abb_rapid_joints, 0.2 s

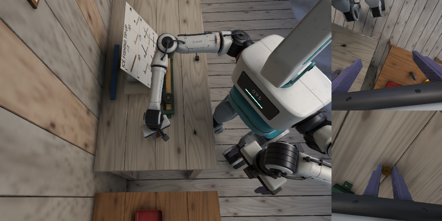R joints 100 27 -113 82 -78 73 -35, 528 -152 22, 0 0 -100, 100 -6 0, 24. L joints -25 140 57 105 138 -94 52, 360 200 321, 0 0 -100, 0 100 0, 128. Torso joints 318. Base. Camera 610 148 1074, -17 -35 -92, -86 51 -4
T_ROB_R: MoveAbsJ [99.8,27.0,-112.8,81.9,-78.4,73.3,-34.9], vmax, fine, tool0;
T_ROB_R: g_MoveTo 24.2;
T_ROB_L: MoveAbsJ [-24.9,140.3,56.9,104.6,137.8,-94.1,52.0], vmax, fine, tool0;
T_ROB_L: g_MoveTo 128.0;
Set_torso [317.9];
Set_base [0.0,0.0,0.0];

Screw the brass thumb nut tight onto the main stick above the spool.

T_ROB_R: MoveAbsJ [103.7,29.2,-111.9,84.9,-76.4,76.3,-48.7], vmax, fine, tool0;
T_ROB_R: g_MoveTo 0.0;
Set_base [0.0,-0.1,0.0];
